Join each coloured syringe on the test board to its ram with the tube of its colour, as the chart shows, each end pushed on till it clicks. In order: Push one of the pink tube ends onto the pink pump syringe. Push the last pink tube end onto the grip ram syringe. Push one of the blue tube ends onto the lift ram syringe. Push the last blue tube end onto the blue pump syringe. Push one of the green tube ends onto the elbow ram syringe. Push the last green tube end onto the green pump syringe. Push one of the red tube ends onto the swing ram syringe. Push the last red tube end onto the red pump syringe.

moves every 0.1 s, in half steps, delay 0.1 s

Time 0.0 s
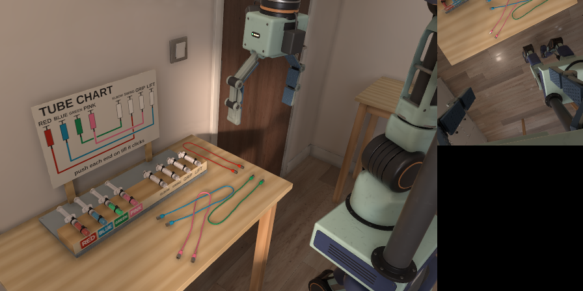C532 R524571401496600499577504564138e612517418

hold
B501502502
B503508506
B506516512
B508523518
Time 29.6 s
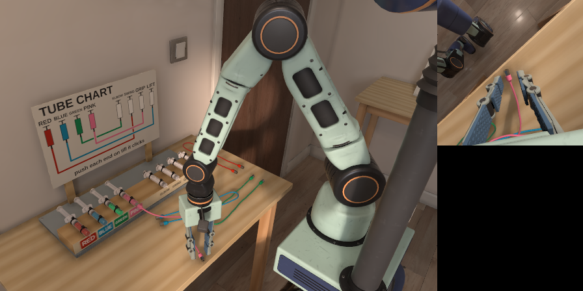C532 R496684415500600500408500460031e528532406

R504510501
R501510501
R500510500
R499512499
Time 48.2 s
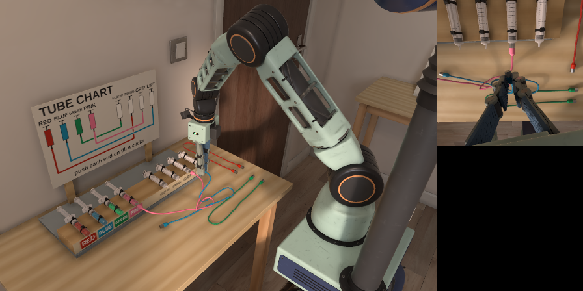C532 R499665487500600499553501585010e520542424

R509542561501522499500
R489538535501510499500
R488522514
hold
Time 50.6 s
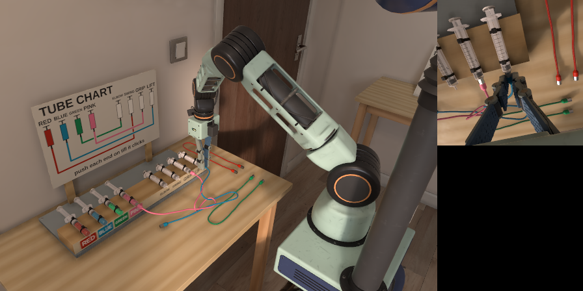C532 R496673503501600499565500576010e514553434

R503498497
hold
hold
R500500500
hold
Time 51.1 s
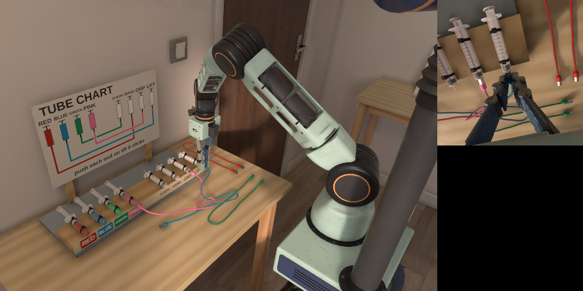C532 R496673503500600500565500576010e515552433

hold
hold
R501500499500500500521
hold
hold
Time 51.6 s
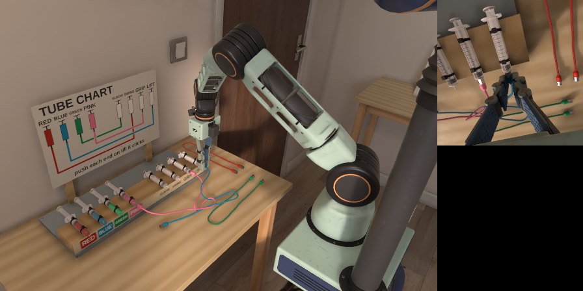C532 R496673502500600500565500576013e515552433

hold
hold
hold
R500490500500498500500
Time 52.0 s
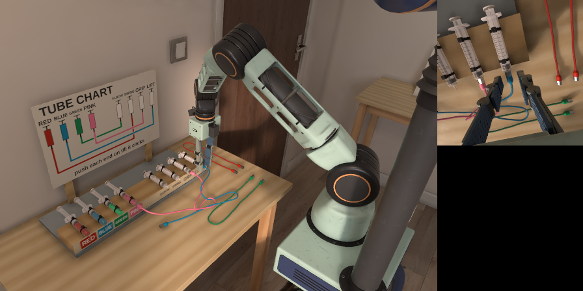C532 R496673502500600500565500576031e515552433

R503464497500496500500
R500444480500488500500
R490440446500472500500
R476452415500456500500
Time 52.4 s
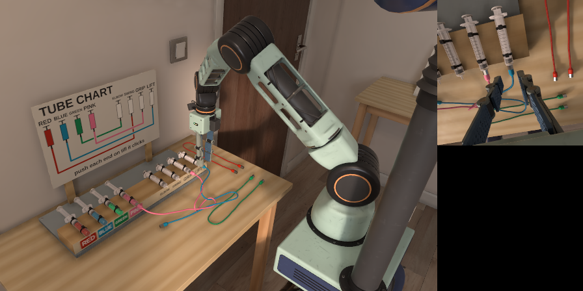C532 R496664497500600500556500583031e519545428

R464478396500444500500
R458498387499438499500e515470441
R457506386499434499500e511478445
R457506386500432500500
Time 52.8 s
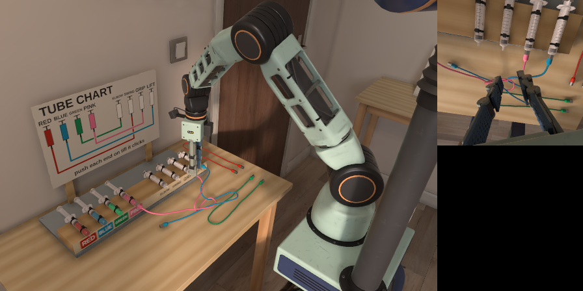C532 R487661474500600500514500599031e524537415

R458506387500432500500
R458508387499434499500
R457512386497438500500
R461526396499448501500
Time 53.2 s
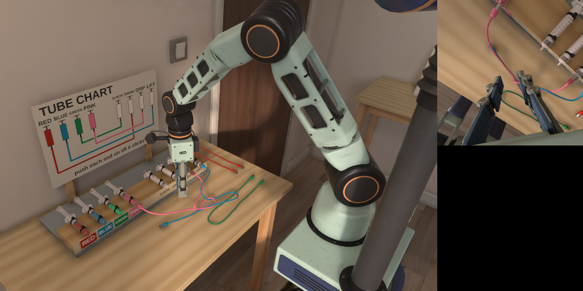C532 R478663449500600500465500594031e527534406

R471556417499458501500e472520477
R480576444500472500500
R489572474499486499500
R496552496
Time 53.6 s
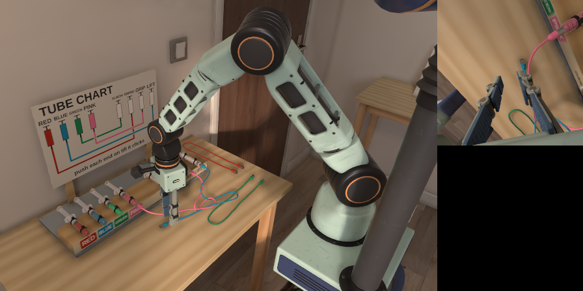C532 R473677436501600501445500583031e519540403

R497538508
R491526514
R485512520
R484504527
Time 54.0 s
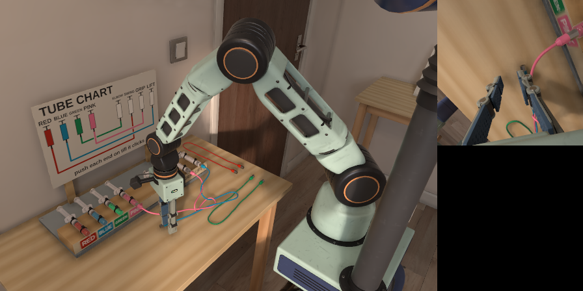C532 R471683439501600500445500583031e515544406

R482500528
R485500525
hold
hold
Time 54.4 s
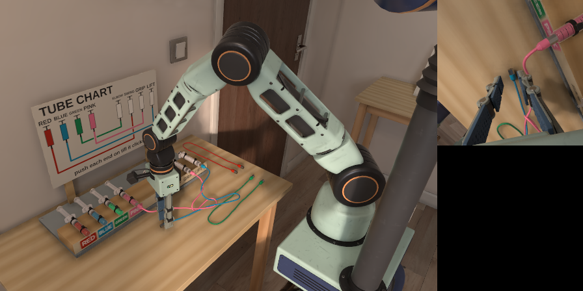C532 R469683443501600500445500583031e513546409

hold
R499500501501498501500
R499504504500494503500
R500506506499492501500
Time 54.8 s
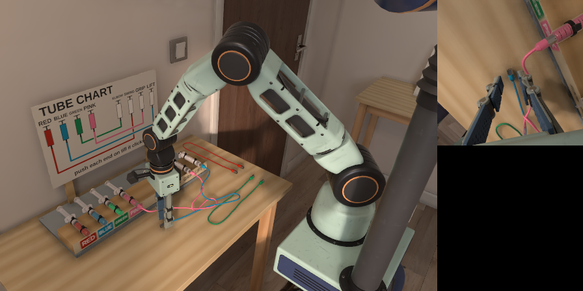C532 R469683444500600500443500582031e514545409

R500510506500494500500
R500512503
R500512500
R500510500
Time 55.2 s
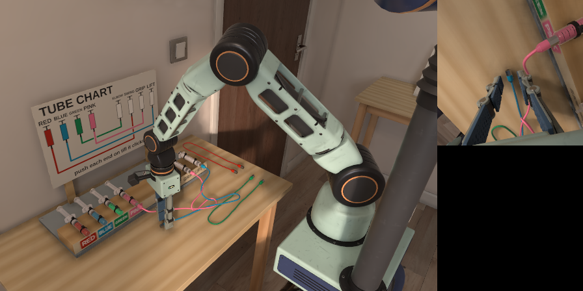C532 R469685444500600500441500581031e512547411

R500512500
R500512500
R500512500
R500500500
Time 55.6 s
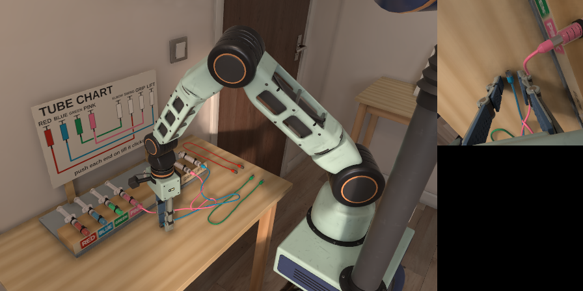C532 R469687444499600501441499581031e512548411

hold
hold
hold
hold
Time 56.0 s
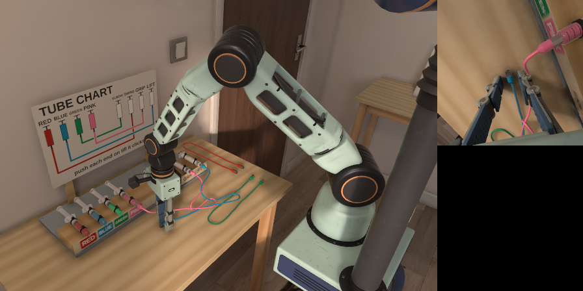C532 R469687444500600500441499581031e512548411

hold
R500500500500500500469
hold
hold
hold
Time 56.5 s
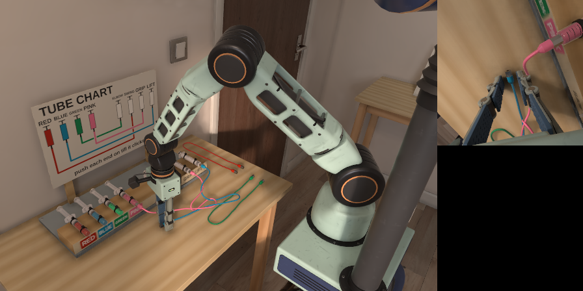C532 R469687444500600500441499581017e512548411

hold
hold
hold
hold
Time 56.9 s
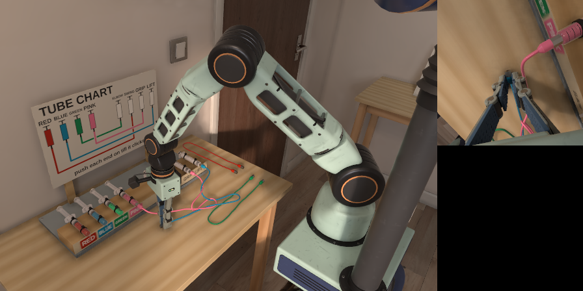C532 R469687444500600500441499581010e512548411

R500474500500504500500
R499446499500514500500
R492414491500538500500
R482402481500564497500
